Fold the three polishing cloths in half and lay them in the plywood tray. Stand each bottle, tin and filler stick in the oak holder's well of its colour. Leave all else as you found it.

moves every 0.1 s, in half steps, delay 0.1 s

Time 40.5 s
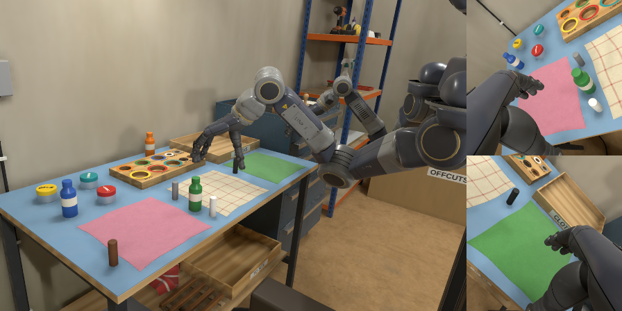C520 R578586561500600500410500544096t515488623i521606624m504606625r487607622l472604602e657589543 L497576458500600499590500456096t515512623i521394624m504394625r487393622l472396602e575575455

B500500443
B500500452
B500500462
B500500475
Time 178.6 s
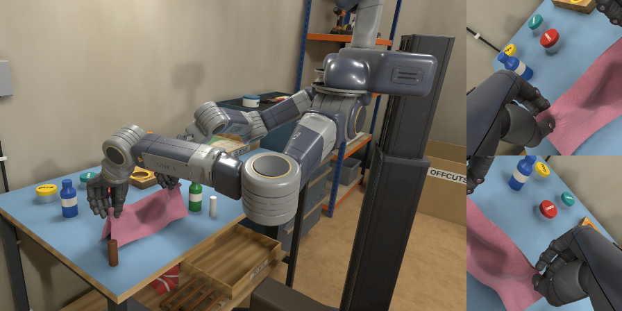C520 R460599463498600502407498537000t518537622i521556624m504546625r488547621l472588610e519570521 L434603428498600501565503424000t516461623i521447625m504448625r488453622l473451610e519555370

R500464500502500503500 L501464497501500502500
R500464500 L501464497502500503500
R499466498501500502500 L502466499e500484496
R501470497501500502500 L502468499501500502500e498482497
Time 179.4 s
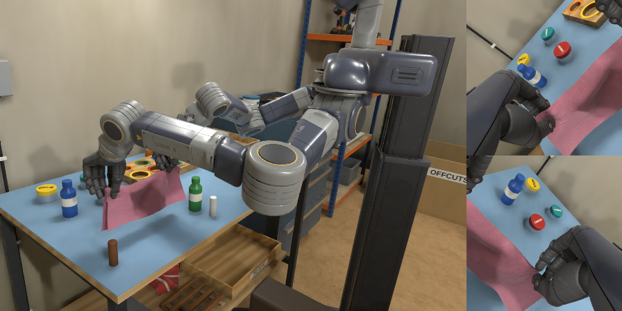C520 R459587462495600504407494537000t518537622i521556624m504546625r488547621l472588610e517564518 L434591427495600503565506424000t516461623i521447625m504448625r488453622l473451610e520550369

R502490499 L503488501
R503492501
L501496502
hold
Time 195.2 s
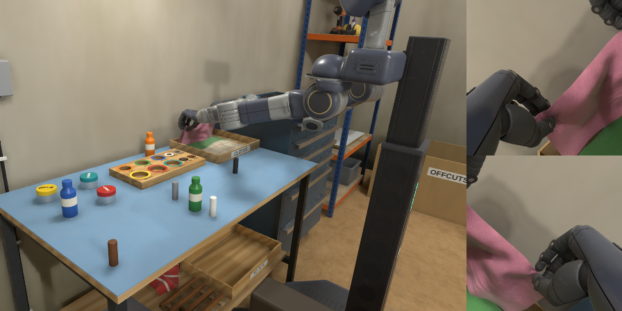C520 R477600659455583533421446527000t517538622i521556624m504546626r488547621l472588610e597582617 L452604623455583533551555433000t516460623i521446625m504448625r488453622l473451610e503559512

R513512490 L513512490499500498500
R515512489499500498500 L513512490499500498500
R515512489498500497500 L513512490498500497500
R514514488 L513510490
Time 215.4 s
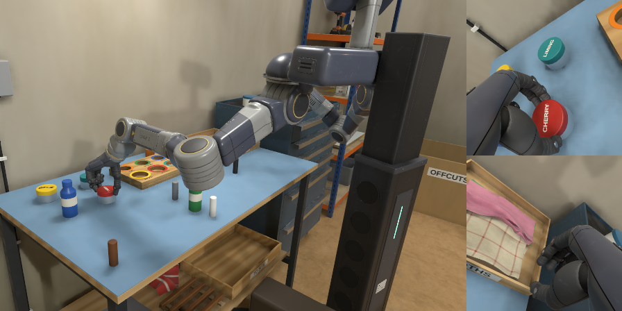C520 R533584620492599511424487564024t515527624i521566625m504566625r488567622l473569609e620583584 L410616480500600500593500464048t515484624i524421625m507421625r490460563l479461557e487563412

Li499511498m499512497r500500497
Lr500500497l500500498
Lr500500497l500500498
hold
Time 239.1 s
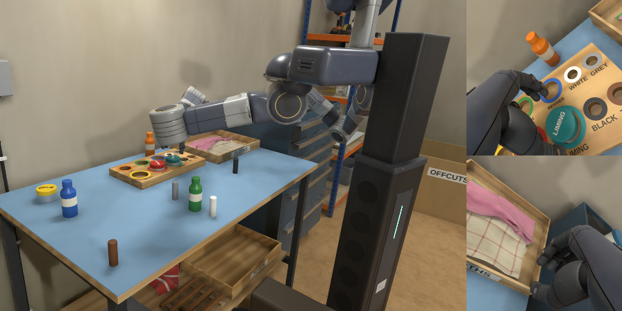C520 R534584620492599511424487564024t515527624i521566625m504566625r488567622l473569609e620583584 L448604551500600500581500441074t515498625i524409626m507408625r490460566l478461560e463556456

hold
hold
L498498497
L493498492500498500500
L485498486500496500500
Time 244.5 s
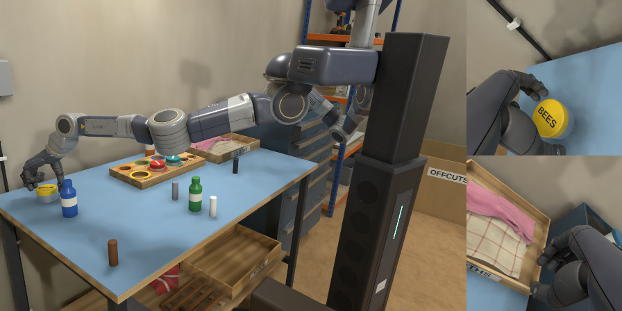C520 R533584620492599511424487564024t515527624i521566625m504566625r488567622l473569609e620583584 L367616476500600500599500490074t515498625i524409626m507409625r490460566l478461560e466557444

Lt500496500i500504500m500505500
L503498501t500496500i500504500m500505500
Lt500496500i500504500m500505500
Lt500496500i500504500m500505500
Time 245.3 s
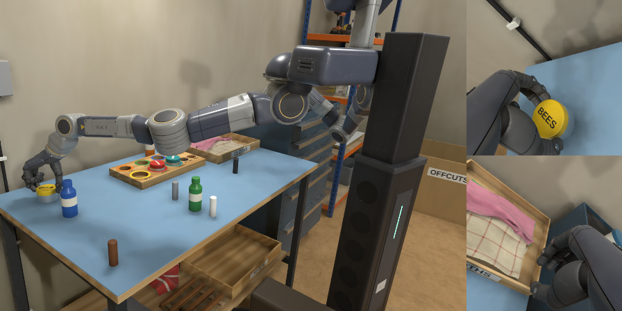C520 R533584620492599511424487564024t515527624i521566625m504566625r488567622l473569609e620583584 L366616476500600500599500490052t515488625i524421626m506421626r490460566l478461560e466557444

Lt500501500i500502500m500500499
Lt500493499i499503499m500503499l500500499
Lt501484498i499506499m500507498r500500497l501500497
Lt501478497i499509499m500510498
Lr500500497l501499497
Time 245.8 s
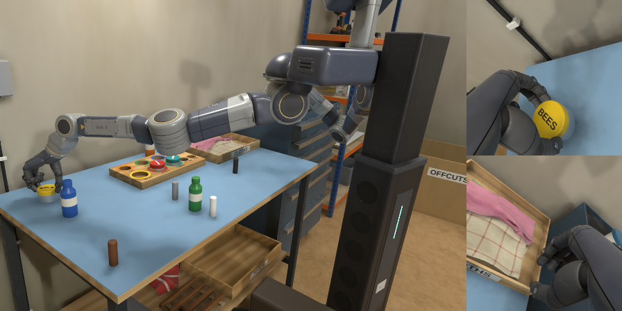C520 R533584620492599511424487564024t515527624i521566625m504566625r488567622l473569609e620583584 L366616476500600500599500490048t515486624i524423625m506423625r490460564l479461558e466557444

L504492500t501479496i499511498m500511497r500500497l501499497
L504488500
L505478501r500500497l500500498
L508470502
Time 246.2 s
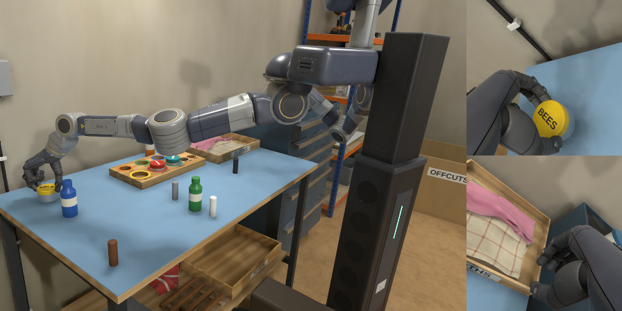C520 R533584620492599511424487564024t515527624i521566625m504566625r488567622l473569609e620583584 L367615476500600500599500490047t515486624i524423625m507424625r490460561l479460554e466556443

L509462504m499511498r500499497l500500498e497478490
L511456503
L517456509
L523464517499502498500r499499499l500499499
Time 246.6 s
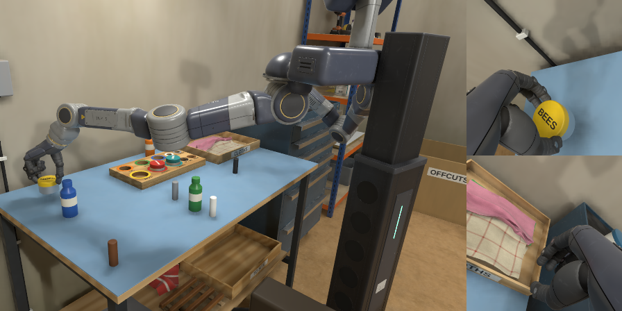C520 R533584620492599511424487564024t515527624i521566625m504566625r488567622l473569609e620583584 L368607477499600500599501490047t515486624i524423625m506424625r490459558l479460552e466552439

L534476527499506498500
L542488538500508500500
L551494545500508500500r500499499l500499499
L556496549500510500500e505502485
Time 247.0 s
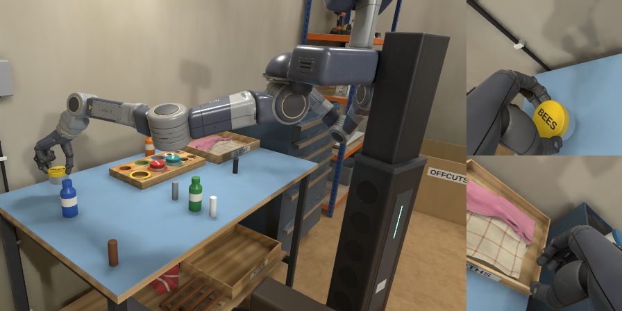C520 R533584620492599511424487564024t515527624i521566625m504566625r488567622l473569609e620583584 L376603484500600500599500485047t515486624i524423625m506424625r490458557l478459552e468552435

L557494551500510500500e505500488
L558494550500510500500e504502491
L560496549502510499500e505506493
L561498546502510499500e505504493
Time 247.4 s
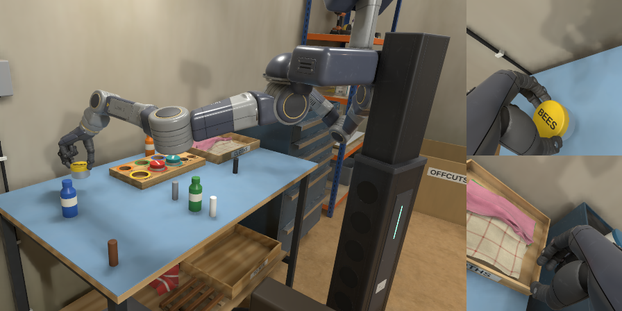C520 R533584620492599511424487564024t515527624i521566625m504566625r488567622l473569609e620583584 L388602495499600500598501478047t515486624i524423625m506424625r490458556l478458551e469553431

L564498544500510500500
L565498541499510498500
L566498538499510498500
L566498538500510500500e502502496
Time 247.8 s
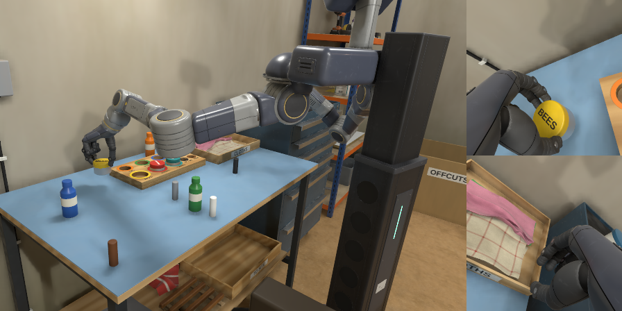C520 R533584620492599511424487564024t515527624i521566625m504566625r488567622l473569609e620583584 L402602505500600500596500471047t515486624i524423625m506424625r490458556l478458551e470554430

L566498538500510500500
L564496535500510500500
L557498532502508499500
L548498528500508500500e497500506
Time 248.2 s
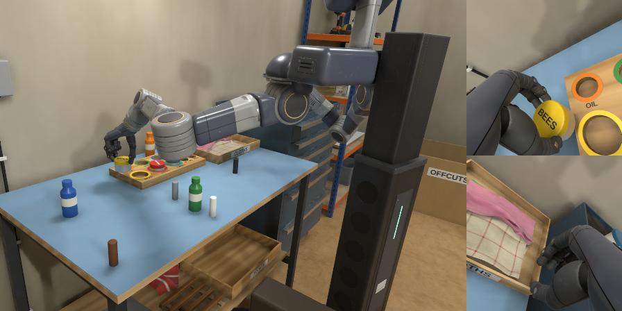C520 R533584620492599511424487564024t515527624i521566625m504566625r488567622l473569609e620583584 L416602513499600500593500464047t515486624i524423625m506424625r490458556l478458551e471556430

L541502523499506498500t500479496e495498507
L531506517499504498500e497502506
L523512512
L516516507500502500500
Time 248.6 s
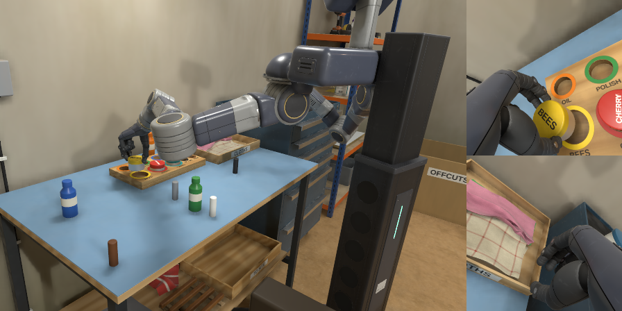C520 R533584620492599511424487564024t515527624i521566625m504566625r488567622l473569609e620583584 L424604517500600500592500460047t515486624i524423625m506424625r490458556l478458551e470556431

L509514504
L504508500
hold
L502498499
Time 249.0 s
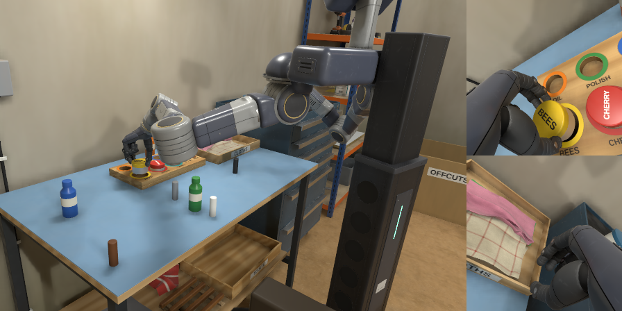C520 R533584620492599511424487564024t515527624i521566625m504566625r488567622l473569609e620583584 L425607518500600499591500459047t515486624i524423625m506424625r490458556l478458551e471558431

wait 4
L502498499
hold
hold
L503500501
L503502501
L502506499
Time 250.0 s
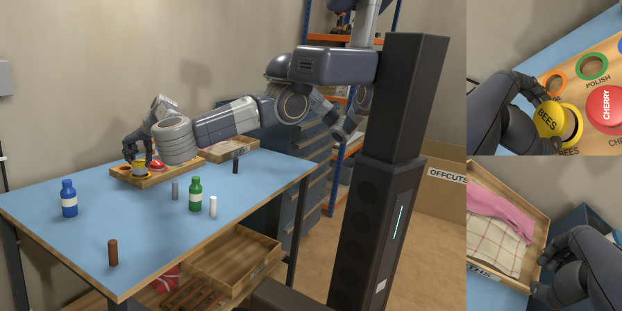C520 R533584620492599511424487564024t515527624i521566625m504566625r488567622l473569609e620583584 L425607518500600499591500459047t515486624i524423625m506424625r490458556l478458551e471558431

L502508499
L502510499
L503510498
L503510498
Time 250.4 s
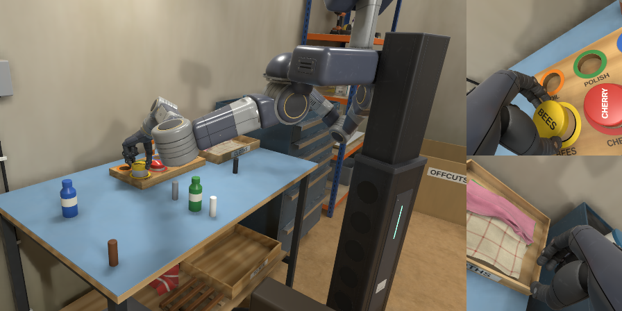C520 R533584620492599511424487564024t515527624i521566625m504566625r488567622l473569609e620583584 L425610518500600500591500459047t515486624i524423625m506424625r490458556l478458551e471560431

L502512499
L502512499
L503510501
L502506499
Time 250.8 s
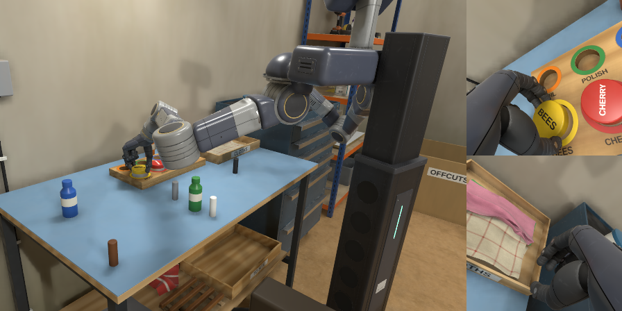C520 R533584620492599511424487564024t515527624i521566625m504566625r488567622l473569609e620583584 L425613518500600499591500459047t515486624i524423625m506424625r490458556l478458551e472561431

L502502499
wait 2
Lt501484498i499508499m500508498
Lt500494500i500503500m500503500
Lt500501500i500499500m500499500
Lt500502500i500498500m500498500
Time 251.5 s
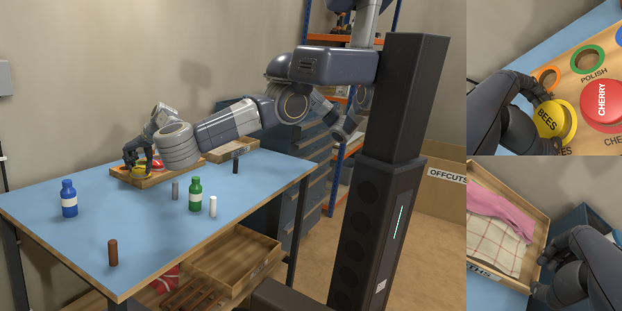C520 R534584620492599511424487564024t515527624i521566625m504566625r488567622l473569609e620583584 L425613518500600500591500459050t515488624i524423625m506423626r490458556l478458551e472562431

Lt500503500i500496500m500496500
Lt500503500i500496500m500496500
Lt500506500i500492500m500491500r500500503l500501504
Lt500504500r500501504l500501503
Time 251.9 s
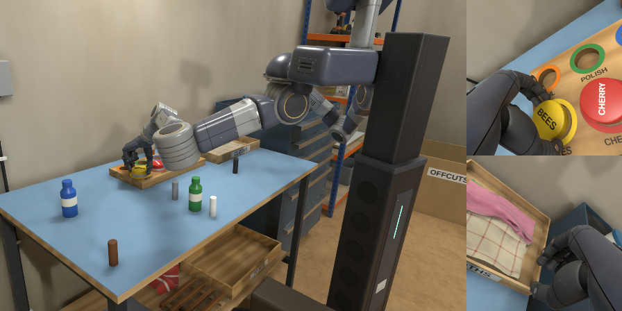C520 R533584620492599511424487564024t515527624i521566625m504566625r488567622l473569609e620583584 L425614518500600499591500459059t515492624i524417625m506417626r490458557l478459552e472562431

Lr500500505l501502506
Lr500501505l500501503
Lr500500503l500500503
Lr500500502l500500502
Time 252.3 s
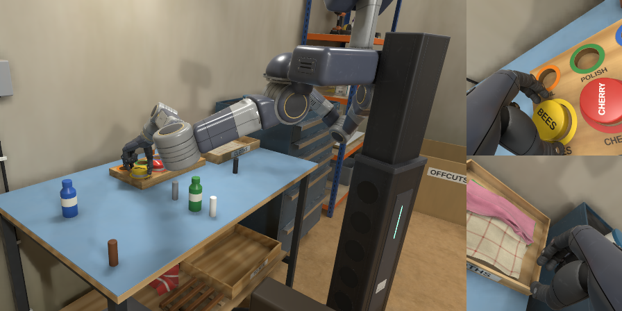C520 R534584620492599511424487564024t515527624i521566625m504566625r488567622l473569609e620583584 L425613518500600500591500459066t515494624i524413625m506413625r490459563l478460557e472562431

Lr500500502
Ll501500501
Ll501500501
L502494499r500501501
L502486499
L503476501r500501501e494484501
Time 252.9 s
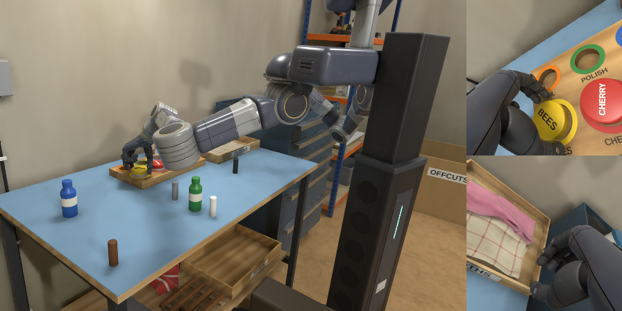C520 R533584620492599511424487564024t515527624i521566625m504566625r488567622l473569609e620583584 L425612518500600499591500459066t515494624i524413625m506413625r490459566l479461559e472561431

L503468501e493480500
L503464501e493480500
L502466499
L503474501
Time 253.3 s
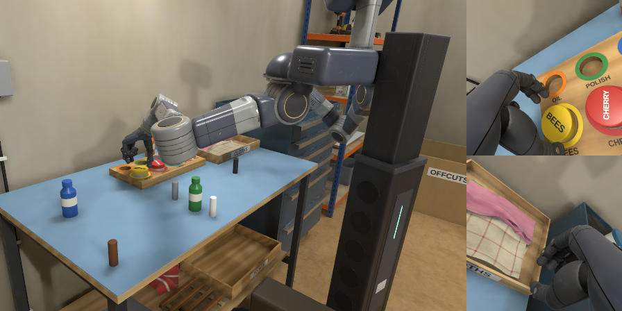C520 R534584620492599511424487564024t515527624i521566625m504566625r488567622l473569609e620583584 L425605518500600500591500459066t515494624i524413625m506413625r490460566l479461559e470557431

L502482499
hold
hold
hold
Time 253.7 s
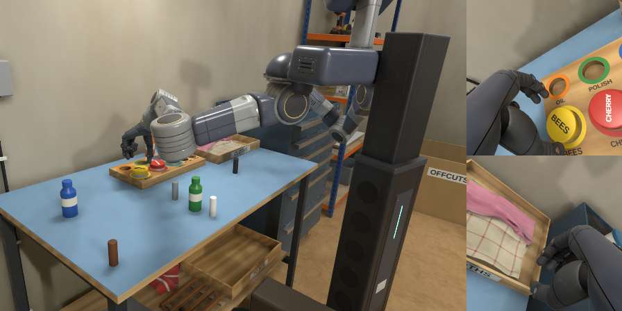C520 R534584620492599511424487564024t515527624i521566625m504566625r488567622l473569609e620583584 L425603518500600499591500459066t515494624i524413625m506413625r490460566l479461559e470556431

L502496496501498502500t500498500i500501500m500501500
L500494491t501491500i499505500m500504499r500500499l500500499
L495490482500498500500t500497500i499502500m500501500r499500500l500500501
L491486475500498500500t500490500i499506500m500505500r500500499l500500499
L488482468500496500500t500501500i500501500m500502500r500500501l500500501
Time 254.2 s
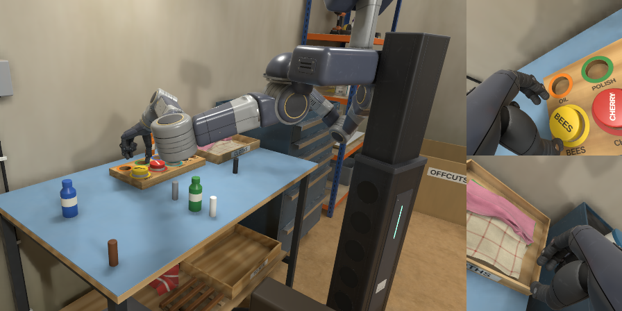C520 R534584620492599511424487564024t515527624i521566625m504566625r488567622l473569609e620583584 L424602516500600500592500461058t515489624i523416625m506415625r490460566l479461559e471555429

L483478459500494500500i501500500
L479474452500494500500e510480473
L477470444500492500500i500499500
L474472439500492500500
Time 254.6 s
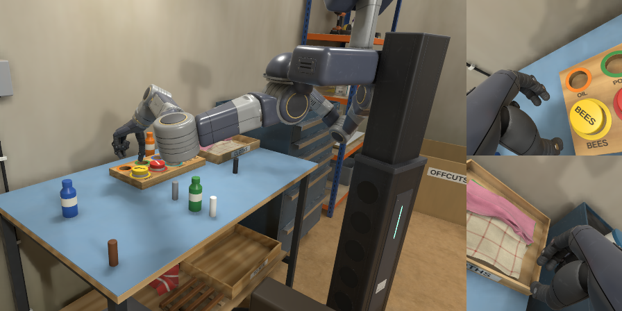C520 R533584620492599511424487564024t515527624i521566625m504566625r488567622l473569609e620583584 L419597506500600500594500465057t515489624i524417625m506417625r490460566l478461560e474552422

L473476437501492502500
L470482436501492502500
L470486436500494500500e519494473
L470492436500494500500e517490477
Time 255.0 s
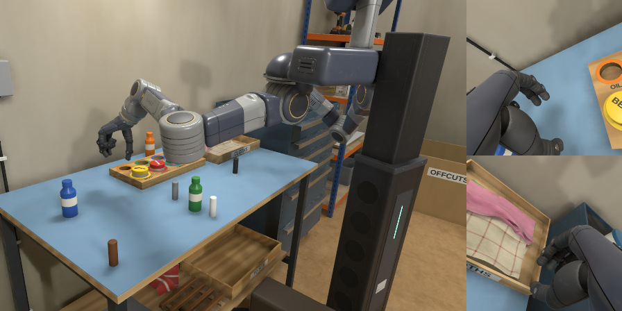C520 R534584620492599511424487564024t515527624i521566625m504566625r488567622l473569609e620583584 L412593492499600500596501471057t515490624i523417625m506417625r490460567l478461560e479551416

L470498436500494500500e518496478
L469500435500494500500e517500481
L469500435500494500500
L468498436500494500500
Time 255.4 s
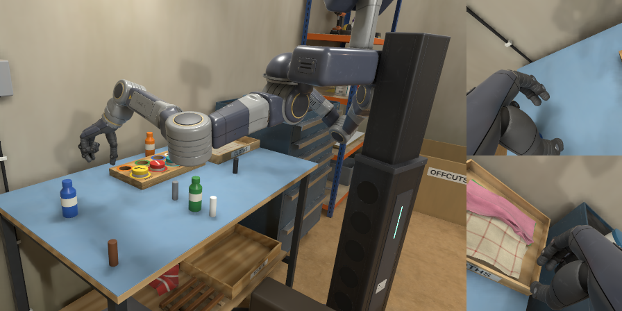C520 R533584620492599511424487564024t515527624i521566625m504566625r488567622l473569609e620583584 L405592478500600500597500475057t515490624i523417625m506417625r490460567l478461560e482551411

L468498436
L472500440500496500500
L474500443498494501500e508498493
L478500450499494503500e502496496
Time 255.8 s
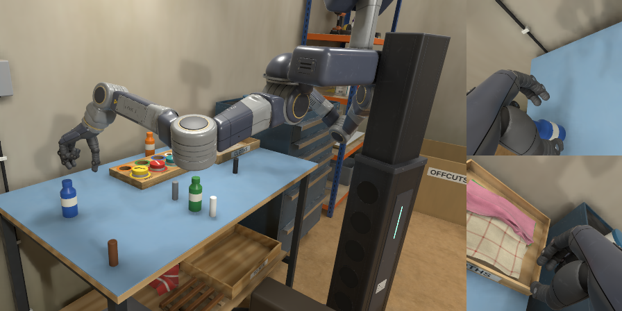C520 R533584620492599511424487564024t515527624i521566625m504566625r488567622l473569609e620583584 L398593464500600501598500479057t515490624i523417625m506417625r490460567l478461560e485551409

L481500458501496502500e502496496
L489508472500498500500
L496516484
L499522494
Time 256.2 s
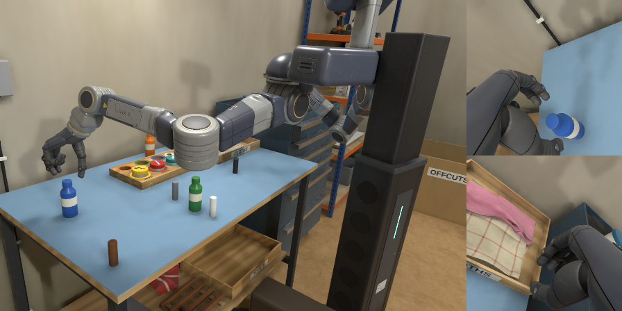C520 R533584620492599511424487564024t515527624i521566625m504566625r488567622l473569609e620583584 L394594457500600500598500481057t515490624i523417625m506417625r490460567l478461560e485552409

L501524497
L503526501
L503526501
L503526498
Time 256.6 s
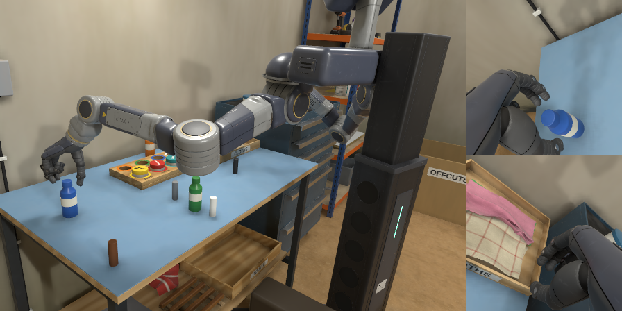C520 R533584620492599511424487564024t515527624i521566625m504566625r488567622l473569609e620583584 L393600456500600500598500481057t515490624i523417625m506417625r490460567l478461560e486555409

L502526499
L503526501
L503522501
L502516499
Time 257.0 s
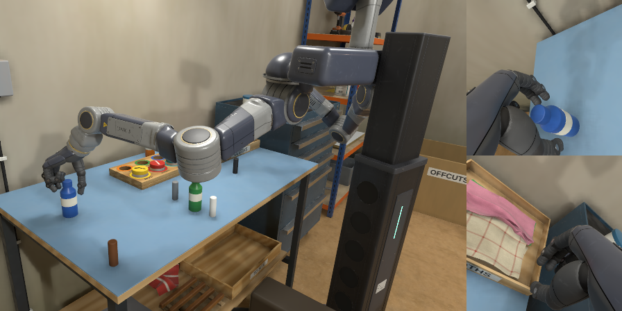C520 R533584620492599511424487564024t515527624i521566625m504566625r488567622l473569609e620583584 L393607456500600500598500481057t515490624i523417625m506417625r490460567l478461560e486559410

L503510501e498500501
hold
L503498498
hold
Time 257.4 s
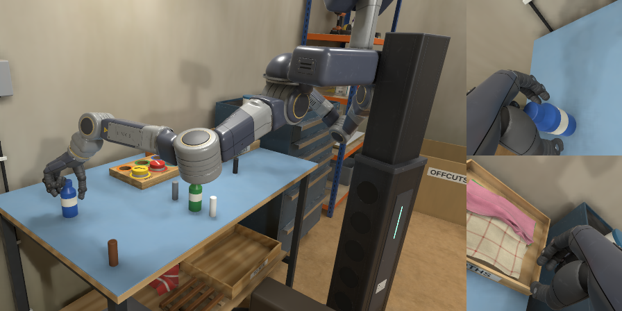C520 R533584620492599511424487564024t515527624i521566625m504566625r488567622l473569609e620583584 L393609456500600500598500481057t515490624i523417625m506417625r490460567l478461560e487559410

hold
L500498500t500496500i500504500m501504500
L498498501t500495500i500505500m501505500
Lt500495500i500505500
